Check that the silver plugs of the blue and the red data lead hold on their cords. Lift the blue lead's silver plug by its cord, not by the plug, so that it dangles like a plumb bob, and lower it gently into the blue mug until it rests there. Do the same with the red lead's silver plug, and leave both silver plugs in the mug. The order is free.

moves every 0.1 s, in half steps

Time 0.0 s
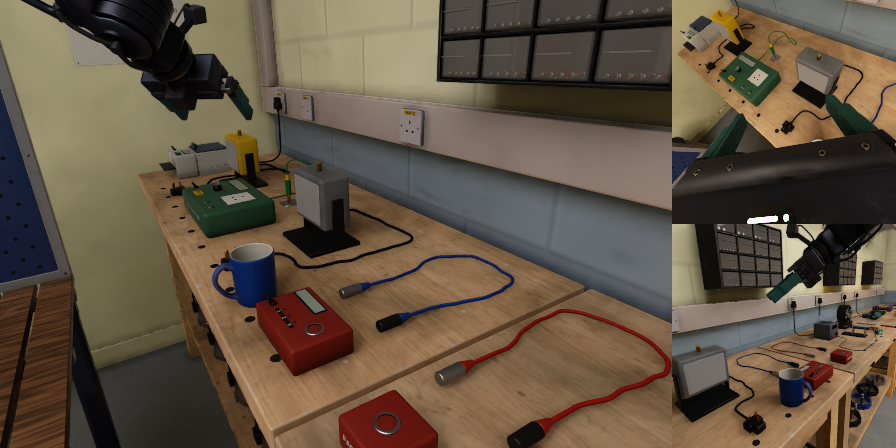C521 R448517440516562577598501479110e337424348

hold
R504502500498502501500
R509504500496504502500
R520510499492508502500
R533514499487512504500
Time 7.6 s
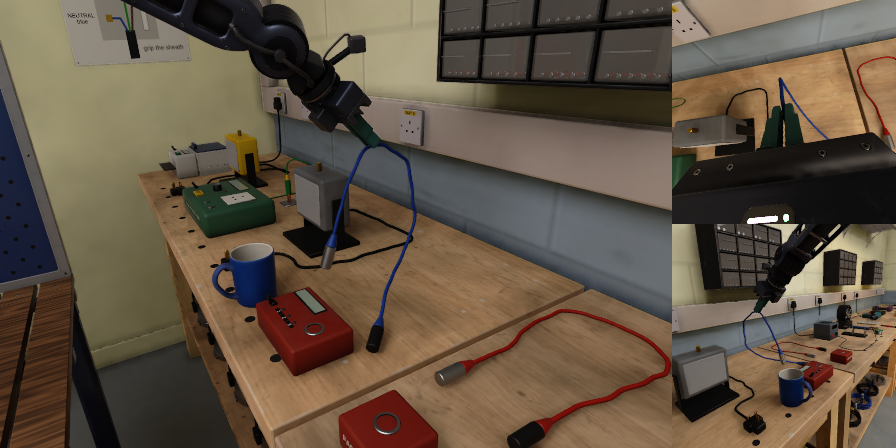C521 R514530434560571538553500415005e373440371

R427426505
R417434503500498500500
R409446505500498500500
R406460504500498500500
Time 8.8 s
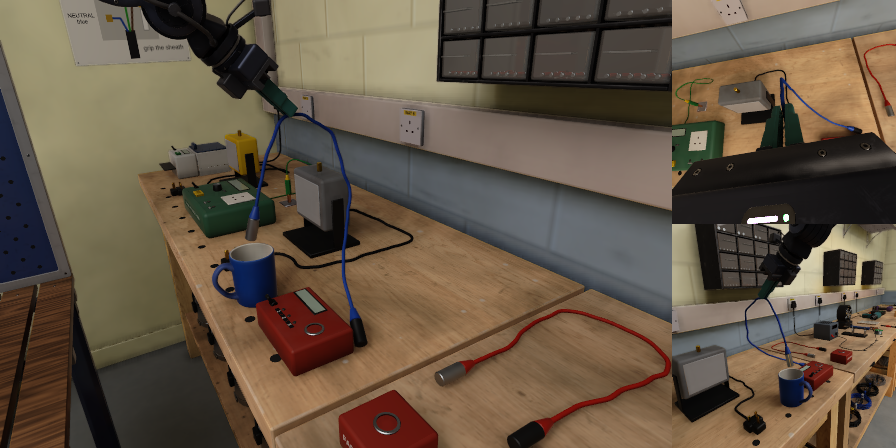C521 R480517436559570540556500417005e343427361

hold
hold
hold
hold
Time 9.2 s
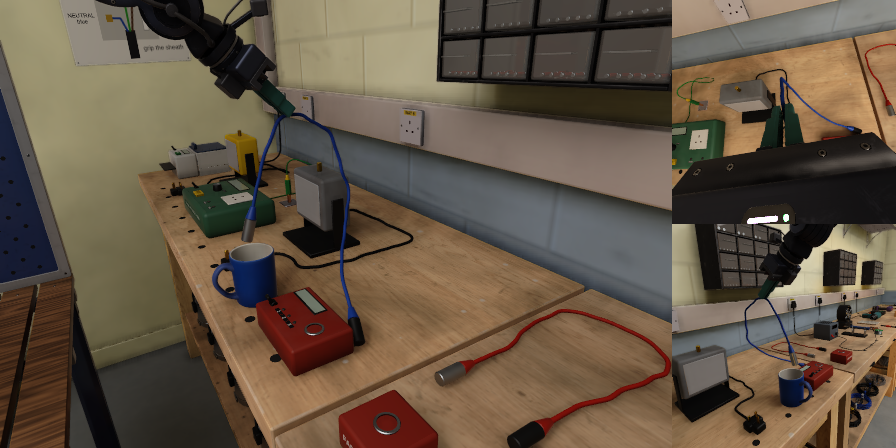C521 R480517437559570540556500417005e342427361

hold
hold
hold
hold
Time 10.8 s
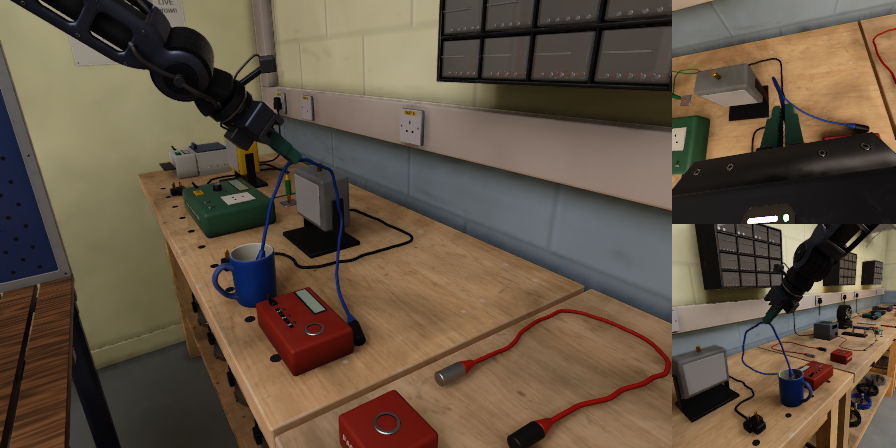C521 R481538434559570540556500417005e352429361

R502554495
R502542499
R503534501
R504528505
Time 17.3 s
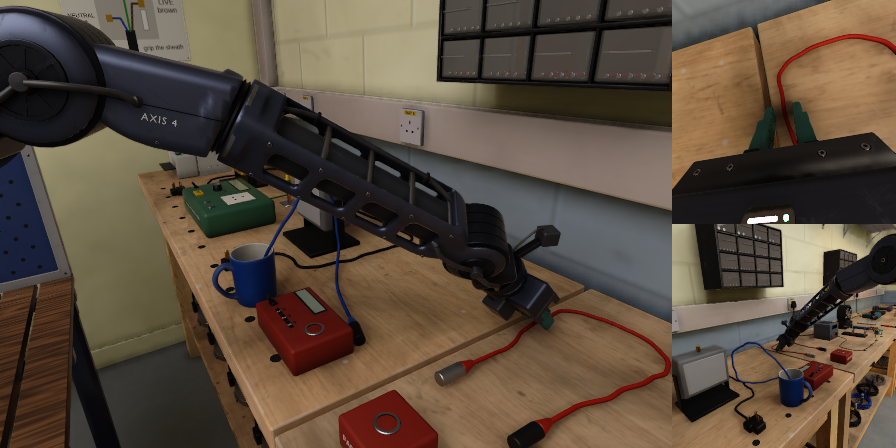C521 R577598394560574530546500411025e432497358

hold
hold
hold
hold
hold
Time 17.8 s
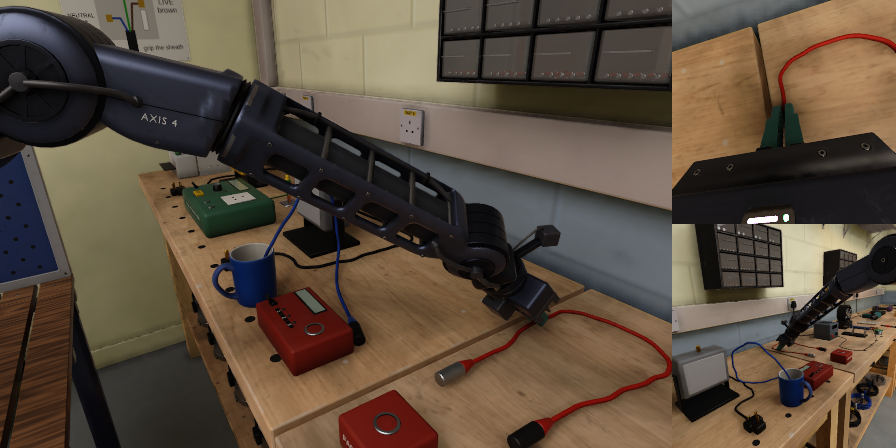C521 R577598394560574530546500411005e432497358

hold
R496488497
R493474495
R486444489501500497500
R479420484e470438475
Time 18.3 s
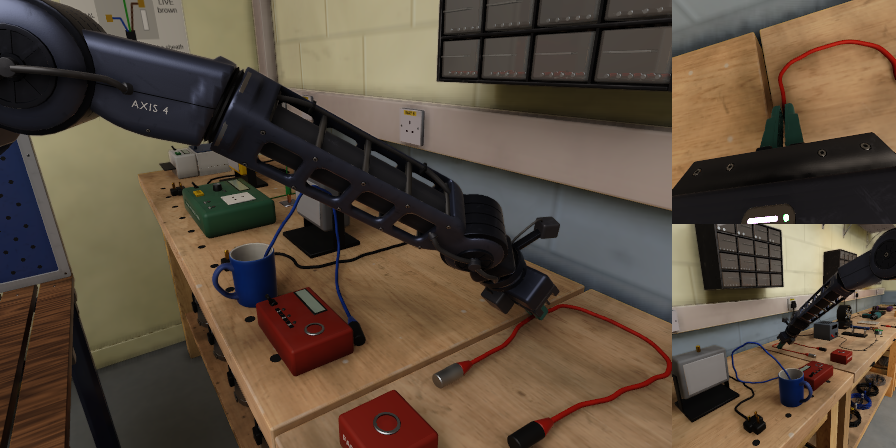C521 R576593393560574531546500411005e431494357

R471394477503500496500e457418468
R462378472503500496500
R453372467504500494500
R444376458
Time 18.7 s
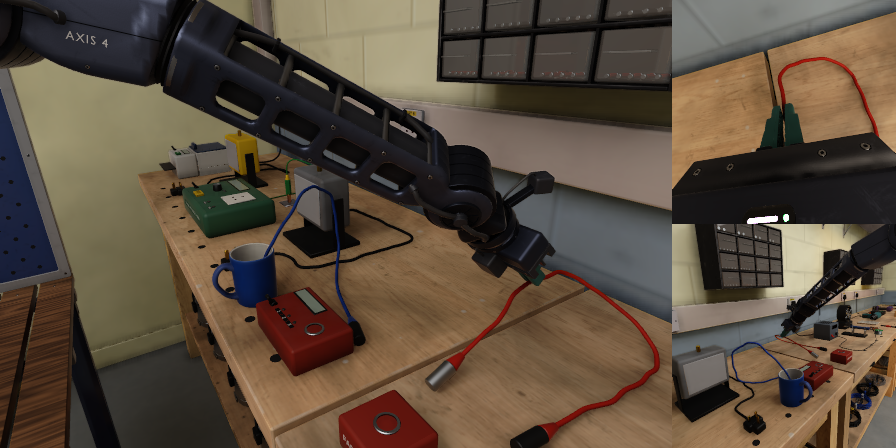C521 R570573389562572532545500411005e423480352

R439386452504500494500
R436396451
R442412455503500496500
R449426465501498497500
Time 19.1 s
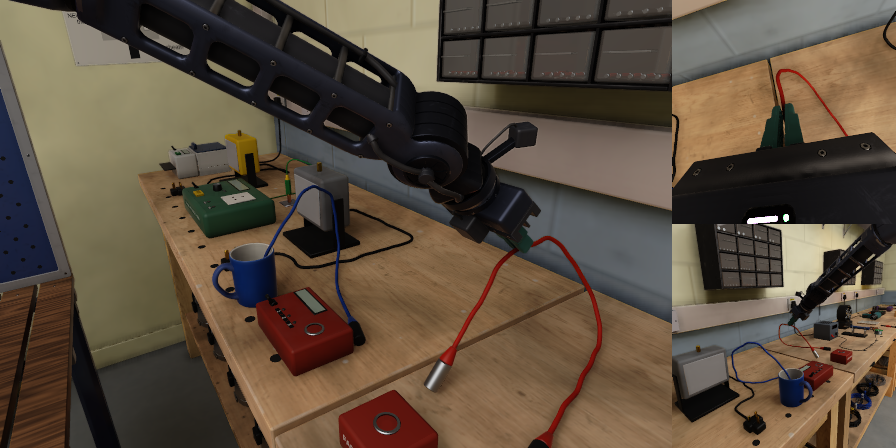C521 R560557381564569533545500411005e411464344

R463442474501498497500
R472450480
R479456484
R479454490502500499500
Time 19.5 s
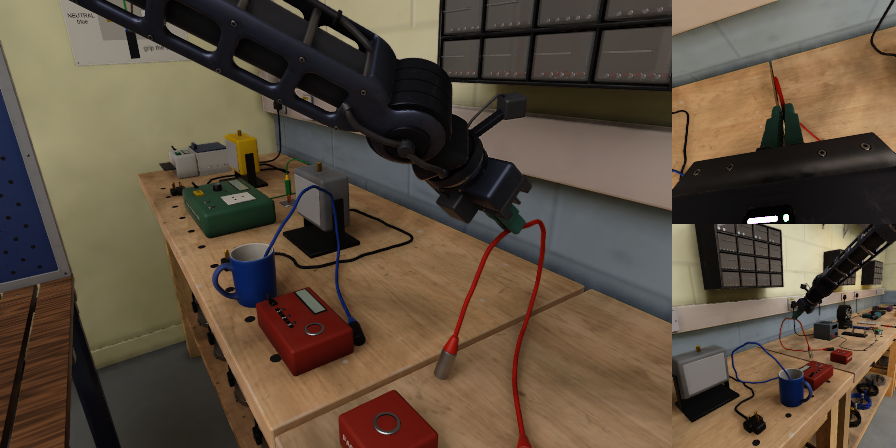C521 R555548378565568533546500411005e405458340

R479452497
R478446504
R475438512499498498500
R469432519
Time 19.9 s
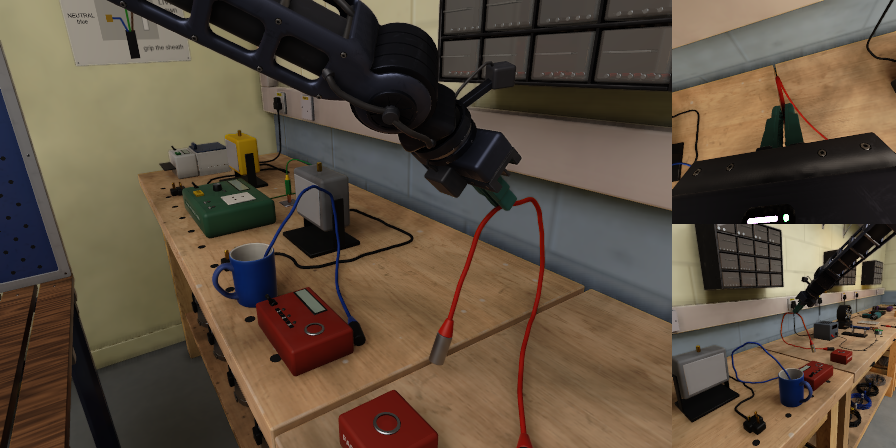C521 R551540378565568534546500411005e399453341

R461426530
R452424539502496499500
R442422549
R433424555502496499500
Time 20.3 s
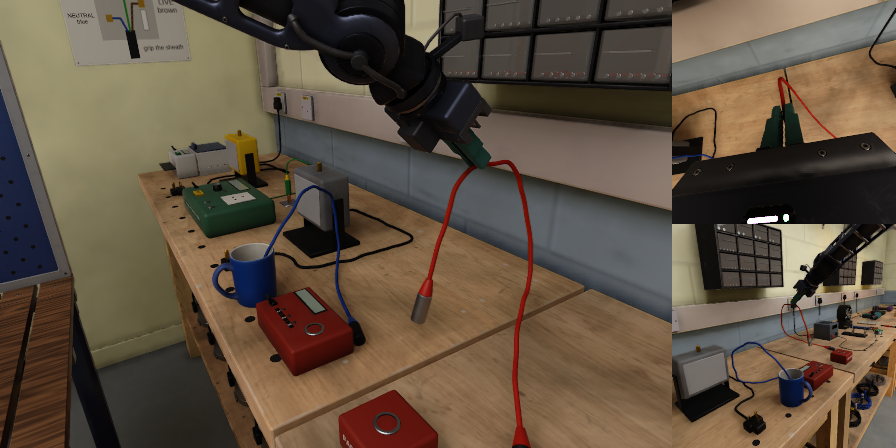C521 R543527385565567535548500412005e390446344

R423434565502494499500
R415446571
R406460577500494500500
R400472583499494498500
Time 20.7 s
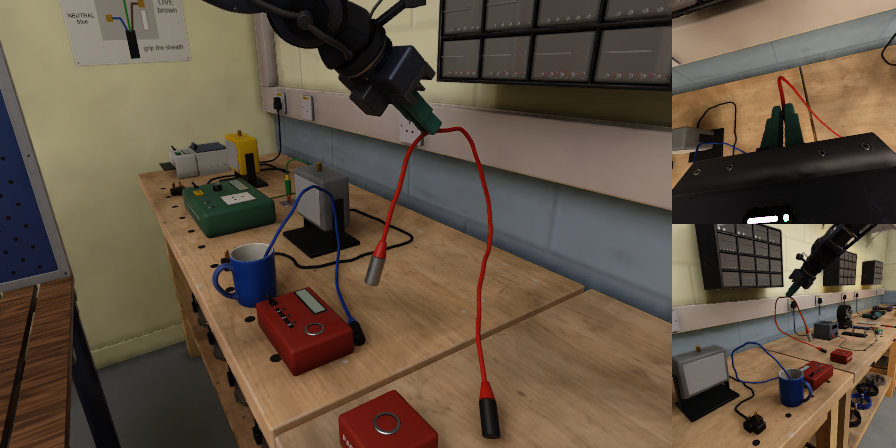C521 R529519396565566538550500414005e378439347

R395486585
R390494590500494500500
R389498592
R390498590500494500500
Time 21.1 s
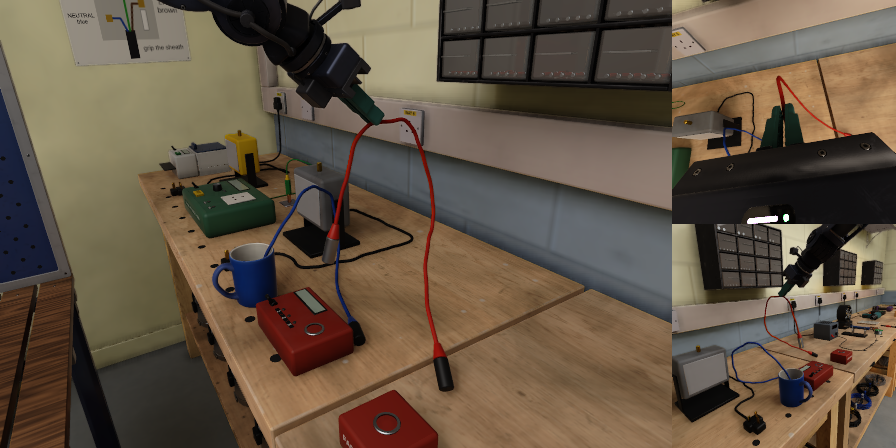C521 R512518411564566539553500415005e365433351

R391498591502494499500
R390500590
R394500588500496500500
R400500583500496500500
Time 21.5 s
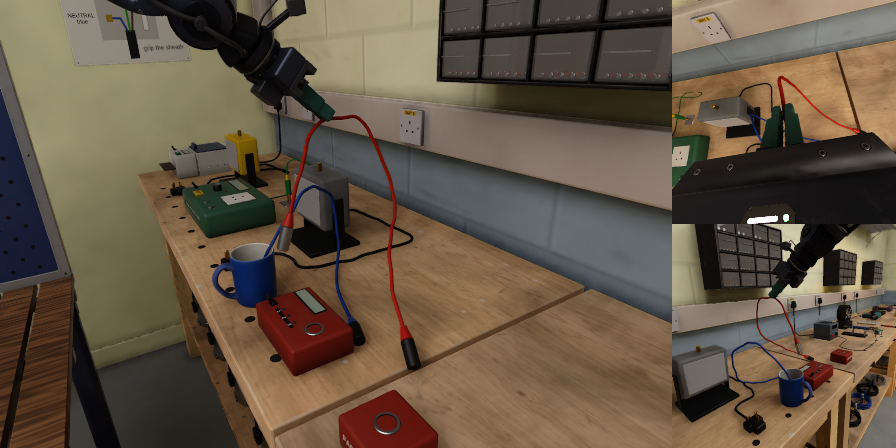C521 R494518426563566541555500416005e354429354

R411500573500496500500
R422500563500496500500
R436500551500496500500
R448498543
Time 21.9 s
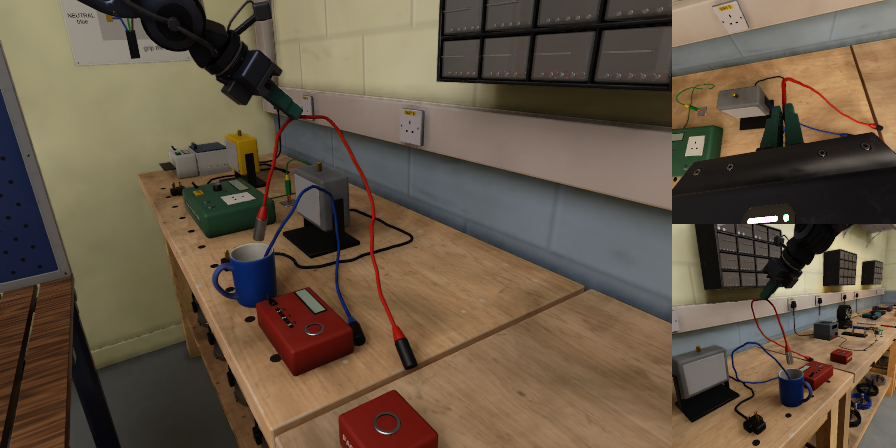C521 R482518436562565543557500418005e346427356

R462498532
R475500521
R486500512
hold
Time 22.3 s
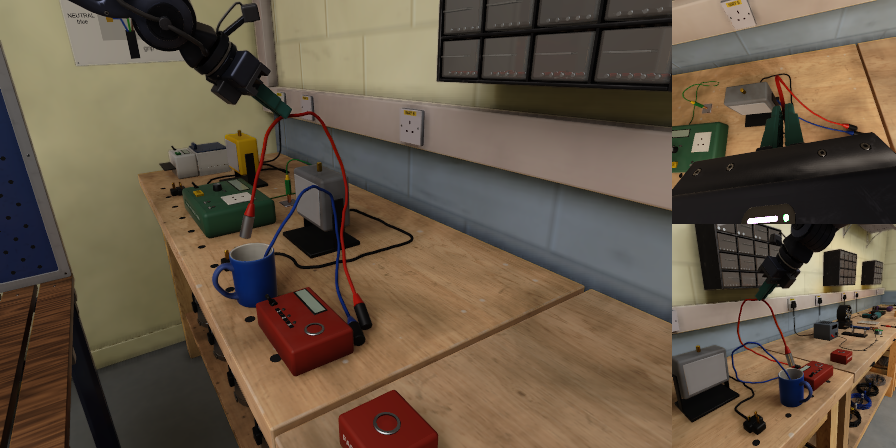C521 R478518439562565543557500418005e343426357

hold
hold
hold
hold
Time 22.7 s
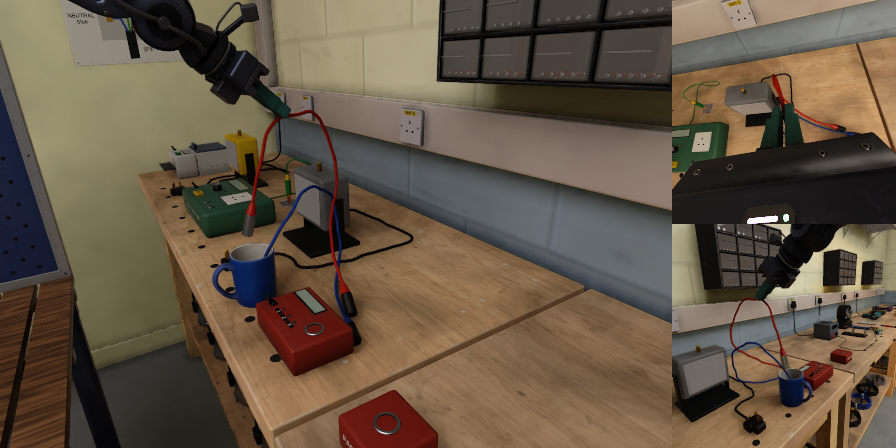C521 R477518439562565543557500418005e343426358

hold
hold
hold
hold
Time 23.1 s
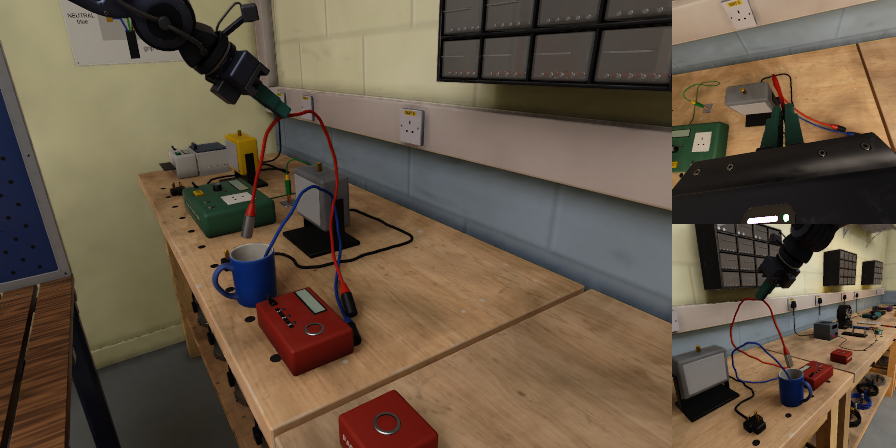C521 R477518439562565543557500418005e343426358

R502504499
R501510497
R502522499
R500532500
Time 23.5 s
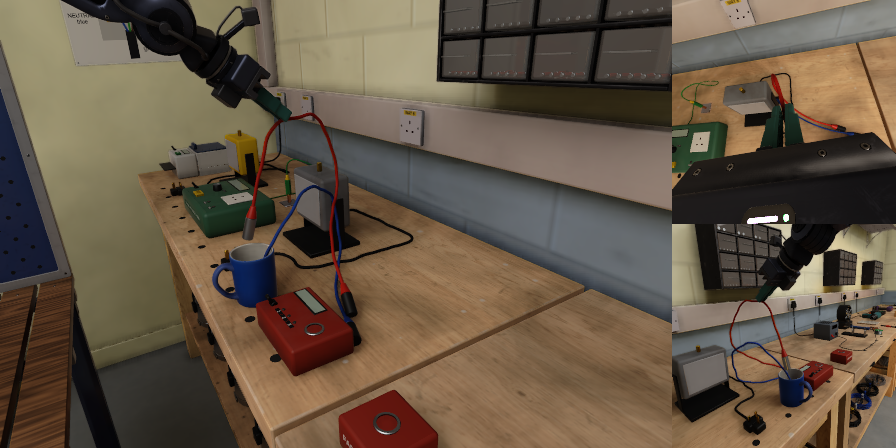C521 R478520439562565543557500418005e343426358

R500542504
R498550505
R499554507
R499554507
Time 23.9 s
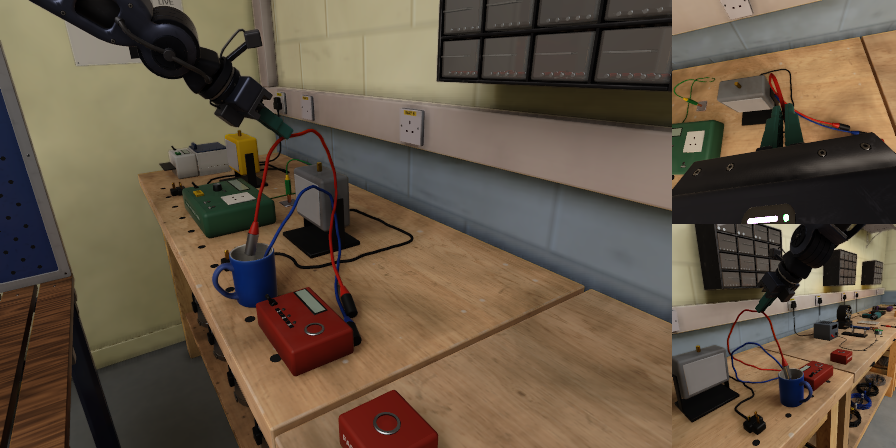C521 R478528440562565543557500418005e347427359

R499556507
R498560510
R499562507
R500558504
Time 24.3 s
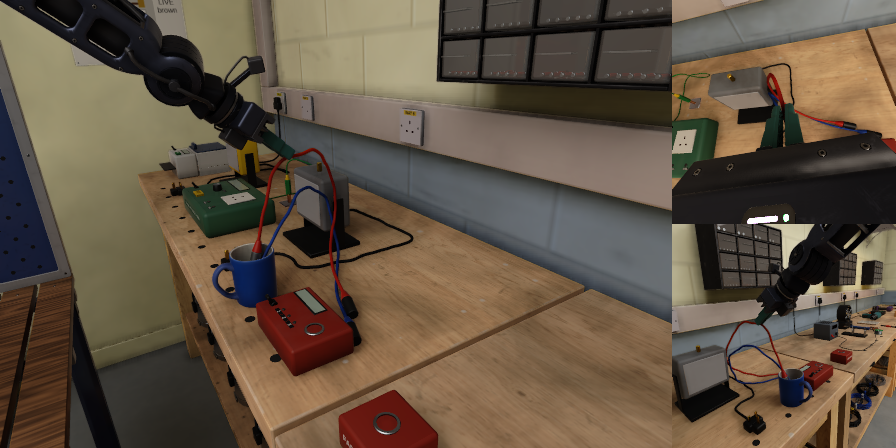C521 R478538441562565543557500418005e353429359

R499554503
R498546501
R501538502
R503532501
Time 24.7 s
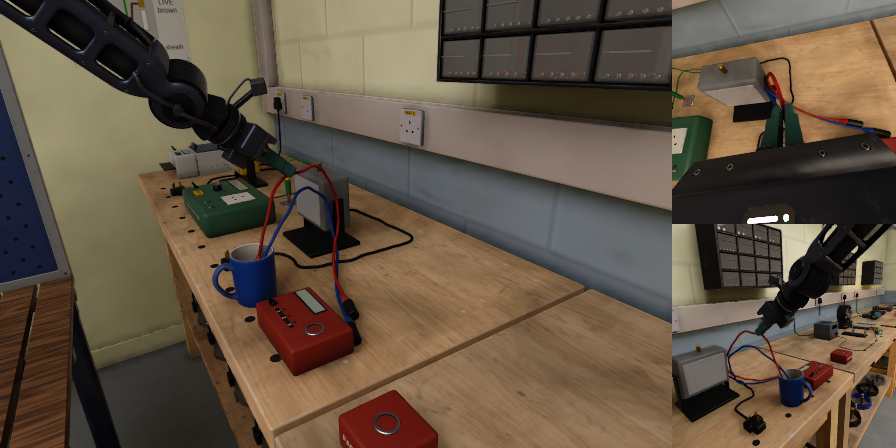C521 R478545442562565543557500418005e359431359

R504526505
R506520504
R504516505
R504510503
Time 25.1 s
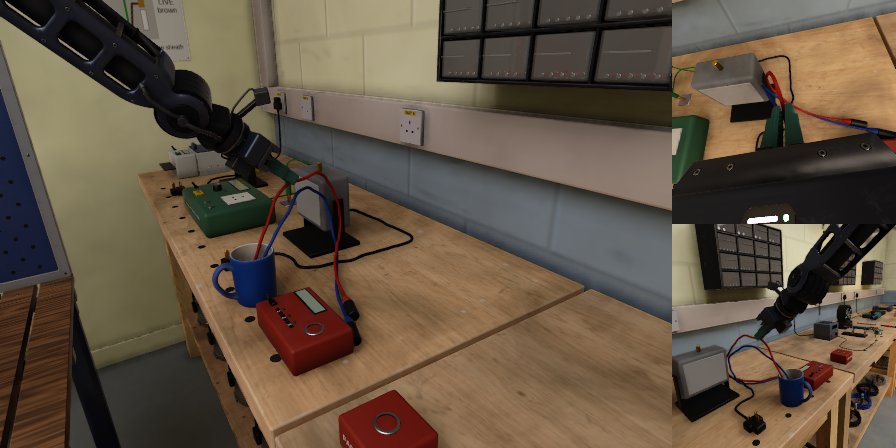C521 R478549442562565543557500418005e362433359

hold
R503502501
hold
hold
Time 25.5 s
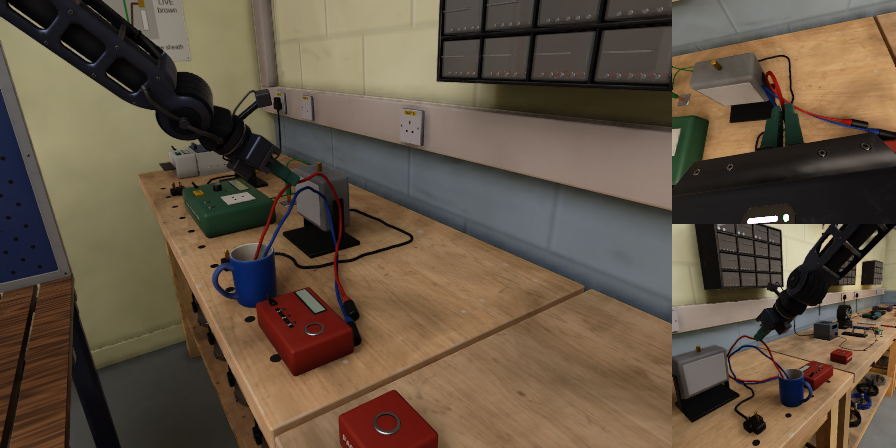C521 R479549443562565543557500418005e363433359

hold
R500500500500500500535
hold
hold
hold
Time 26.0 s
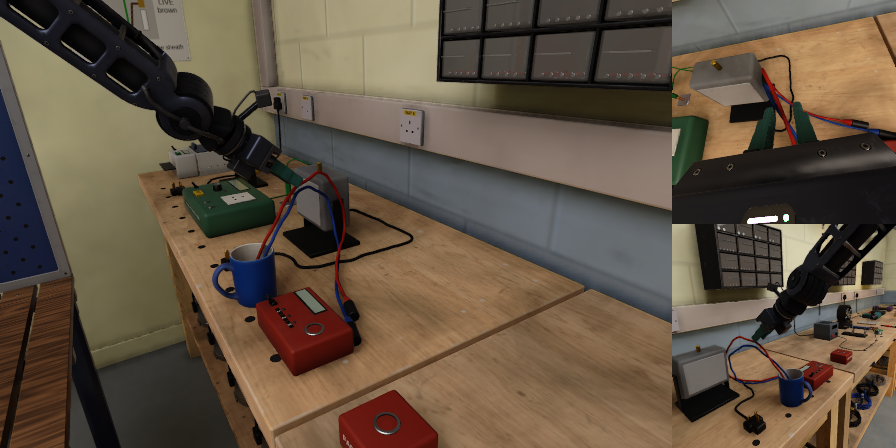C521 R479549443562565543557500418036e363433359

hold
hold
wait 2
R496490497500500500504
R490478494500500500517
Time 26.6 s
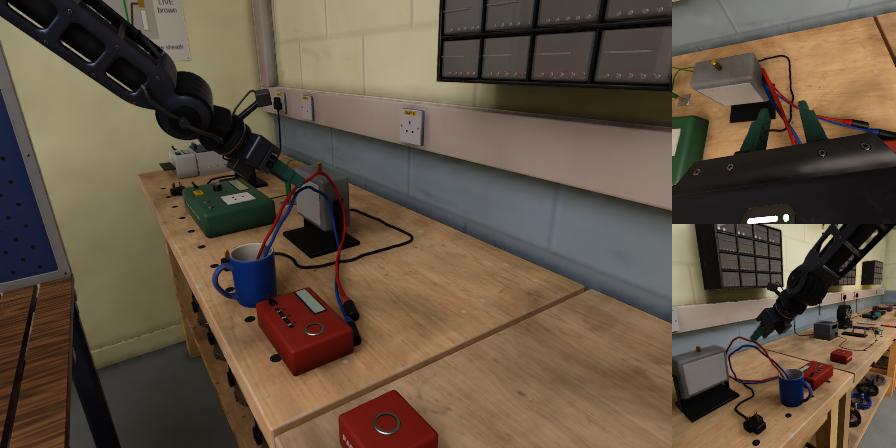C521 R479548442562565543557500418040e363433359

R483458488
R473440482500500500537
R460422473
R451410464500500500525
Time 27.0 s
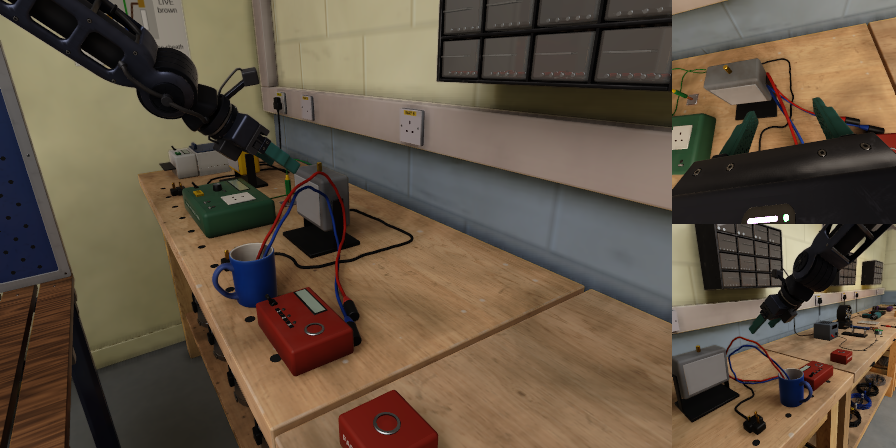C521 R474539439562565543557500418087e354429357

R446410462
R448420463500500500506
R456438470
R469458477
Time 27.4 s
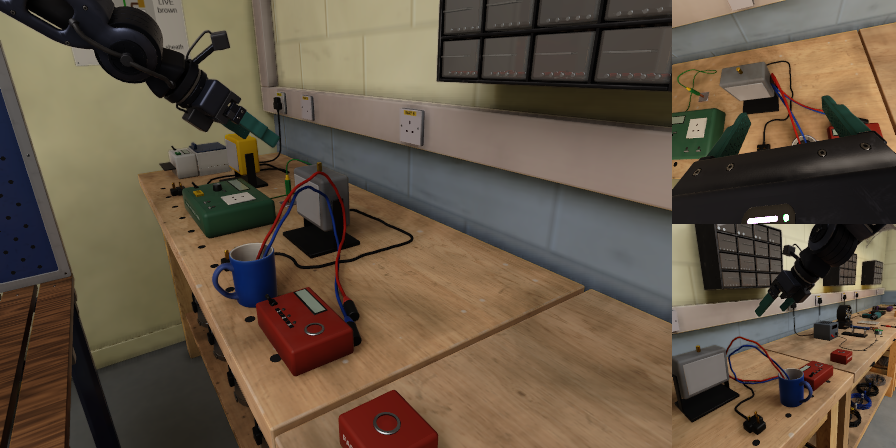C521 R466526434562565543557500418100e338425353

R483476488
hold
hold
hold
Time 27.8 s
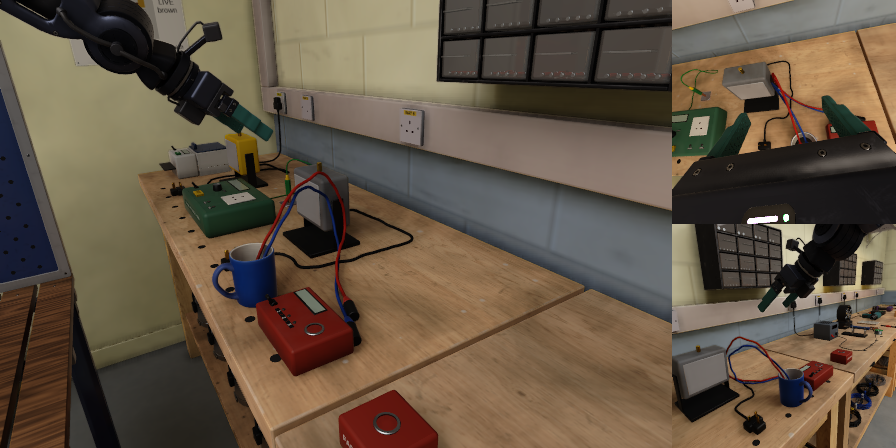C521 R464524432562565543557500418100e334424351

hold
hold
hold
hold
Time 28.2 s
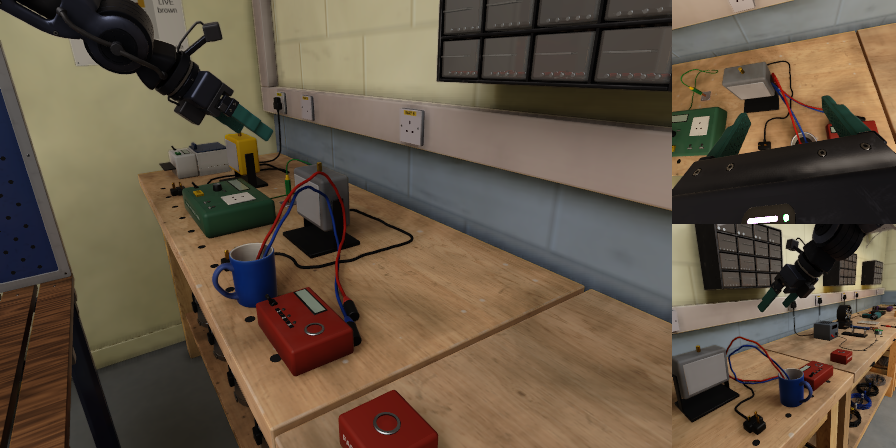C521 R464524433562565543557500418100e334424351

hold
hold
hold
hold
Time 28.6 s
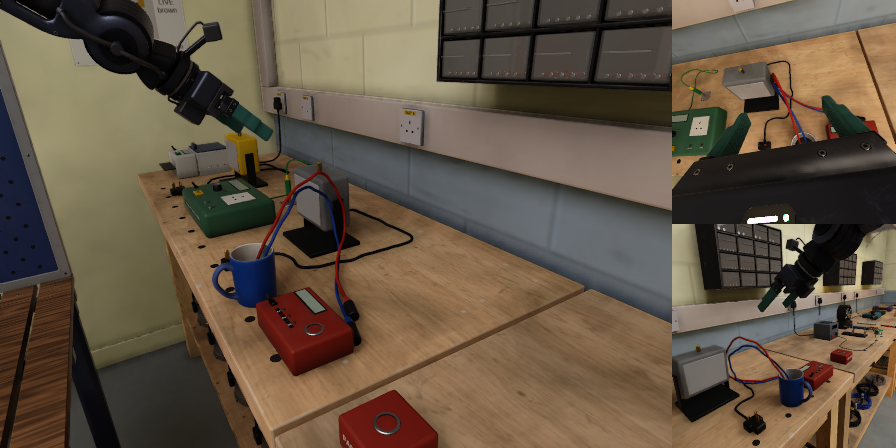C521 R464524433562565543557500418100e334424351

done
